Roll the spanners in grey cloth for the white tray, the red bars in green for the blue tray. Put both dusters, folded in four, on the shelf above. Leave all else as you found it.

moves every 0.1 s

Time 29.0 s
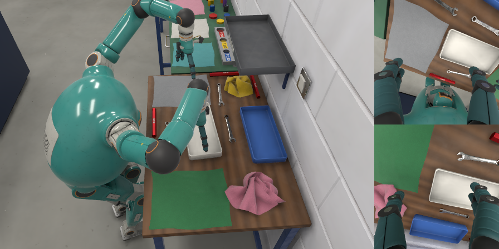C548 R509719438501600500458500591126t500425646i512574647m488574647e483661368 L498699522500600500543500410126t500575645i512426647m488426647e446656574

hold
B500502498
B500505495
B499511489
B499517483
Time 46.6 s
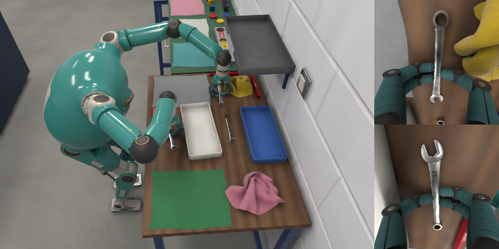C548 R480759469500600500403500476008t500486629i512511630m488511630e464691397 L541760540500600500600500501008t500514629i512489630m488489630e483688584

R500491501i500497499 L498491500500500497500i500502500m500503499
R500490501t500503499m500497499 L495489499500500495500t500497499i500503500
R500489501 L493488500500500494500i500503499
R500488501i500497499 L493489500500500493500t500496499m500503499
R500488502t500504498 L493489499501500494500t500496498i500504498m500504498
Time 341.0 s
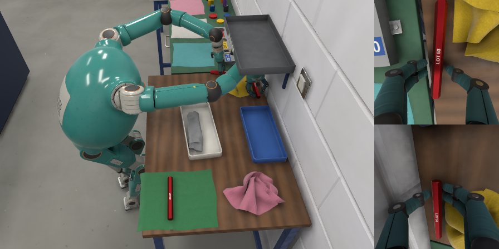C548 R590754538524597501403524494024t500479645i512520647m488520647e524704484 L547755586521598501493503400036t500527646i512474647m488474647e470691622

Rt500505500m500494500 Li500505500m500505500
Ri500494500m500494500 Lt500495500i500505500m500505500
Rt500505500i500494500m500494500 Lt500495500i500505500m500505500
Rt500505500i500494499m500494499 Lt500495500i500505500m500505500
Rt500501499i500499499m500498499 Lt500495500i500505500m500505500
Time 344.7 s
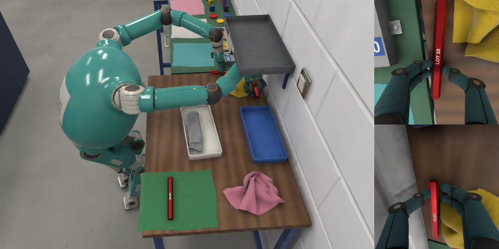C548 R587754538525597501403525494019t500480645i512516647m488516647e524705481 L547755586521598501493503400020t500520644i512484646m488482647e470691622

R502502501499500508500t500497501 L501501500500500504500
R503501502499500509500t500499500i500502500m500502500 L502502500500500505500t500498500
R502502501499500508500t500501500 L502502500499500504500t500497500
R501501501500500505500t500502500
L500501500500500501500
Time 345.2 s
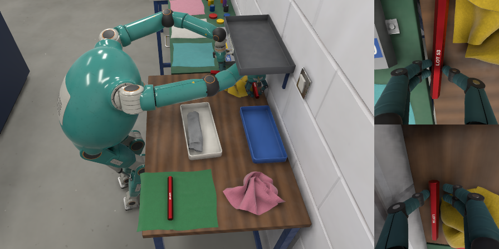C548 R587755538510599501401510494025t500478646i512520647m488520647e522703493 L547756586514599500492501400020t500519645i512483646m488481647e472692619

R500500500 Lt500498499i500501499
Lt500498499
Li500502499
hold
hold
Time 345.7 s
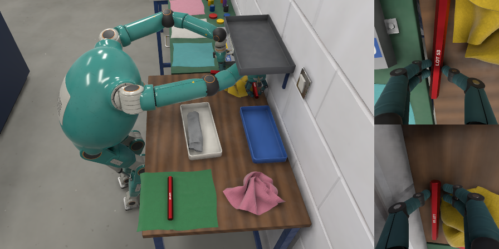C548 R587755538510599501401510494024t500479646i512520647m488520647e522703493 L547756586514599501492502400020t500519644i512483646m488481647e472692618

R501501499 L500501501i500503500
R501501498t500505500i500496500m500496500 L501502501t500502501i500499501m500505500
R501501498i500495500m500495500 Lt500503502
Rt500505500i500495500m500495500 Lt500503501i500498500m500506499
Rt500499500i500499500m500495500 Lt500493498i500507498m500507497
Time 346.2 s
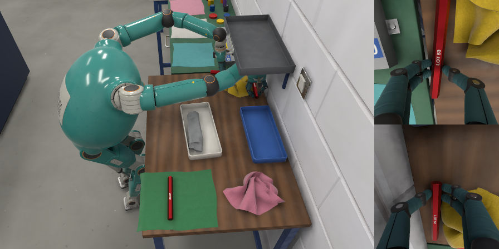C548 R588755538511599501401511494017t500482646i512517647m488516647e522703493 L547756586514599501492502400020t500520645i512482647m488483647e472692618

Rm500498500 Lt500482493i500515495m500514494
Rt500512496i500492497m500493497 Lt500474488i500521492m500520491
Rt500523490i500484494m500486494 L500502499t500476488i500519492
Rt500529485i500479491m500480491 Li500521492m500521491
Ri500479491m500480491
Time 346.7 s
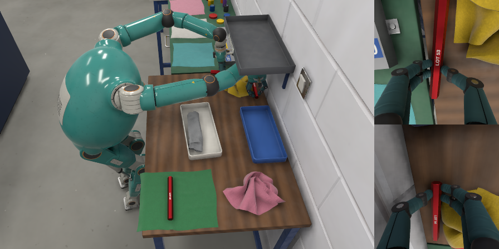C548 R588755538511599501401511494012t500485645i512516646m488514646e522703493 L547756586514599501493502400015t500516644i512484646m488484647e472692618

Rt500525487 Li500521491
Rt500520491i500482493m500483493
Rt500516493i500485494m500486494
Rt500512496i500488496m500490496
Rt500508497i500492497m500493497
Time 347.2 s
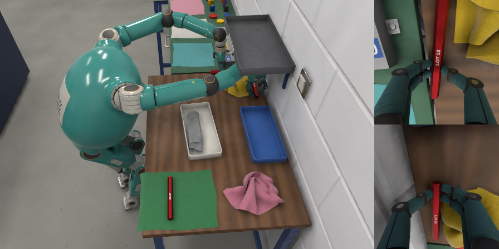C548 R588755538510599501401510494013t500484645i512516646m488514646e522703493 L547756586514599501493502400015t500516644i512484646m488484647e472692618

Rt500504499i500495499m500497499
hold
R500501500500500496500 L499500499500500500500
R499499500500500493500t500506498 L497499499500500499500
R499498499501500491500 L496497498
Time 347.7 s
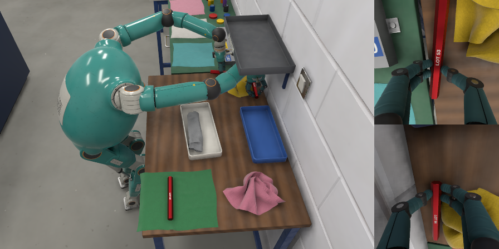C548 R588754538517599501402517494014t500484646i512516647m488514646e523704488 L547756586515599501493502400015t500516644i512484646m488484647e472692619

R499497499501500490500e504498475 L497496499500500499500
R498497499501500491500 L497495499500500498500
R498496500501500492500 L497496500
R499499500501500495500i500496498m500497499 L498497500500500499500
Rt500504499i500497499
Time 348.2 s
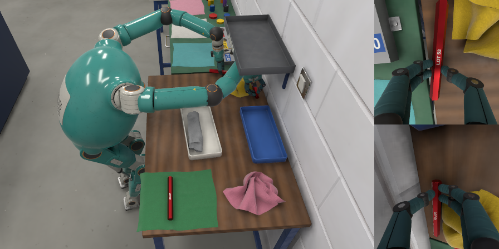C548 R588753538531595502405531495005t500489644i512511645m488511645e524704478 L545754586517598501493502400014t500516644i512486646m488485646e470690621

hold
Rm500499500
hold
R500501500499500504500t500501500i500499500m500499500
R500503500499500507500
R500503498499499506500t500502500
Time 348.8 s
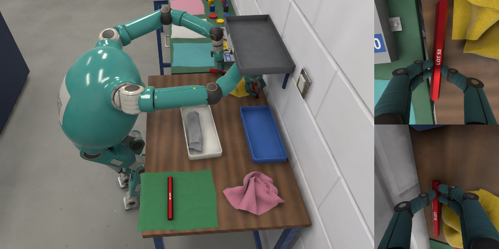C548 R588753538526597502404526495002t500490644i512510645m488509645e524703480 L545754586517598501493502400013t500516644i512486646m488485646e470690621

R500504495500499504500t500503499i500498500m500498500
R501504491t500504499
R501504488i500497499m500498499
R501504488t500501500i500499500m500500501
R501505488
